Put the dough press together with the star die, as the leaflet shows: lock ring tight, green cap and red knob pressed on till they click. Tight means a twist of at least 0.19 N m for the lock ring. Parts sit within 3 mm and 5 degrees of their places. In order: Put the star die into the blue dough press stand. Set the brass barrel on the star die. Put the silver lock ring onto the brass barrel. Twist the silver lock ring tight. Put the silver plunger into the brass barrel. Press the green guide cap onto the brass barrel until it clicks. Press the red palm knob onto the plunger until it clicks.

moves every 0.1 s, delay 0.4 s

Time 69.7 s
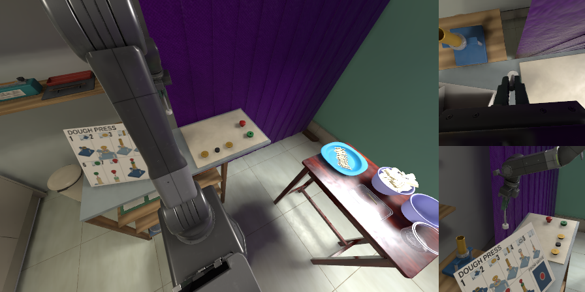C551 R425605415489596527592499539009e457513319

R449490517
R450492520
R452494521
R457496519
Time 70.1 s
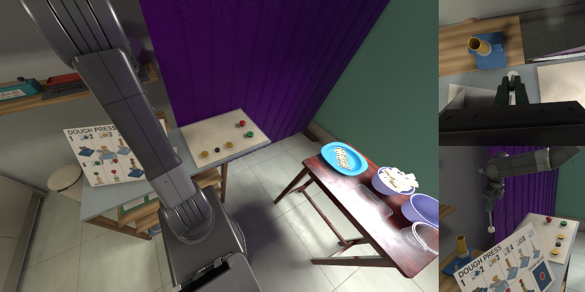C551 R402600416489596527592499539009e447517323

R465498516
R481499509
hold
R502498499
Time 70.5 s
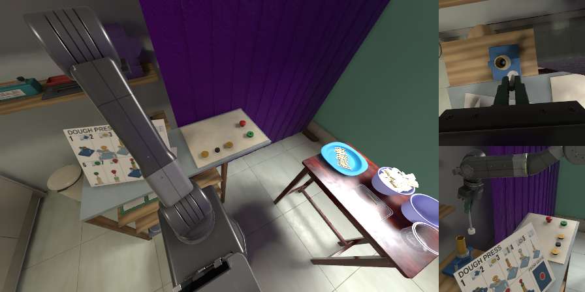C551 R381597425489596527592500539009e433528332

hold
hold
hold
R502499500
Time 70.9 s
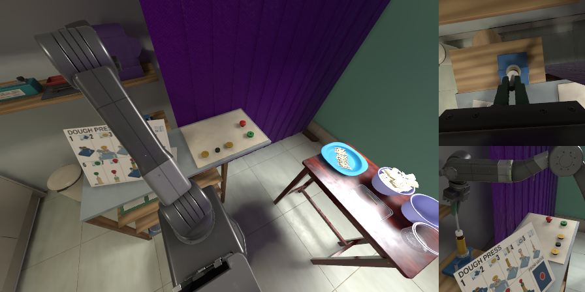C551 R373597428489596527592500539009e430531335

R503499501
hold
hold
hold
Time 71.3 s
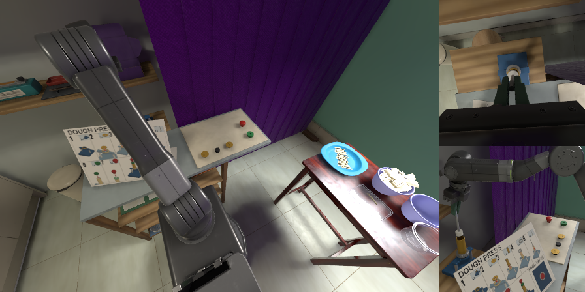C551 R373597428489596527592500539009e430531335

R501508499
R501516499
R501518499
R501516499
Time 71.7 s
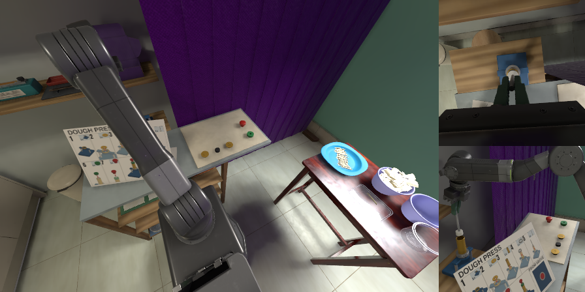C551 R374598429489596527592500539009e430531335

R502524499
R501534500
R501539500
R501538499
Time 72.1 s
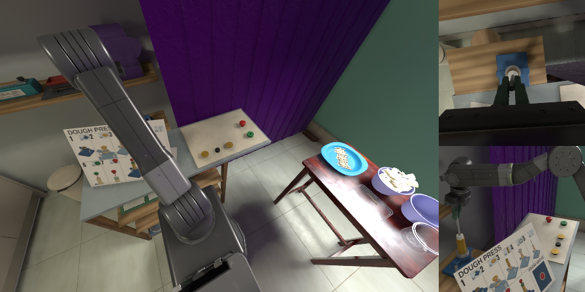C551 R374605429489596527592500539009e429532336

R501529499
R501519499
R502508499
hold
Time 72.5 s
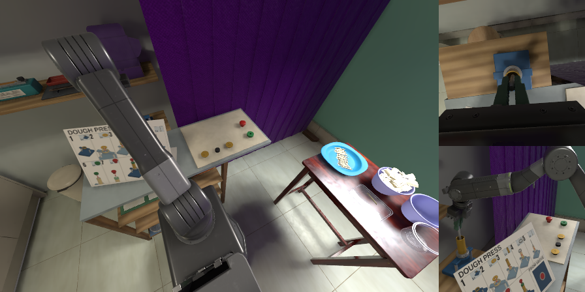C551 R374619429489596527592500539009e428535338

hold
R501500499500500500500
hold
hold
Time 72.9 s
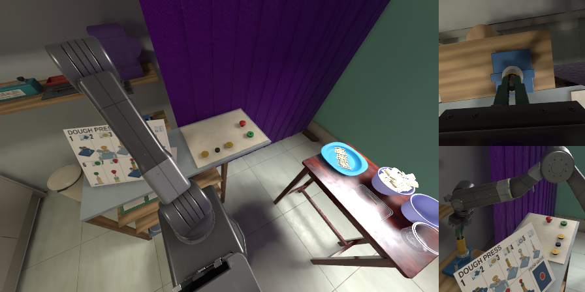C551 R374626429488596527592500539009e426537339

R501500499500500500523
hold
hold
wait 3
R501499500
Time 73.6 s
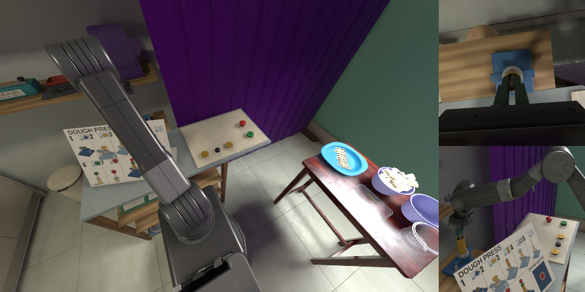C551 R374626429488595527592500539011e426537339

hold
hold
R501499499
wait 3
R502481498
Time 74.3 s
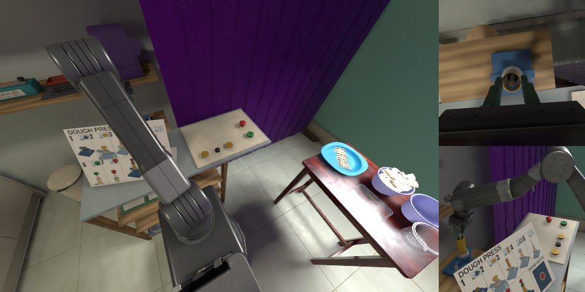C551 R374626429489596527592500539032e426537339

R504463495499500500500
R511456488497500499500
R520461482495500498504
R533473477494500498500
R544485474494500498508
R550495474494500497500
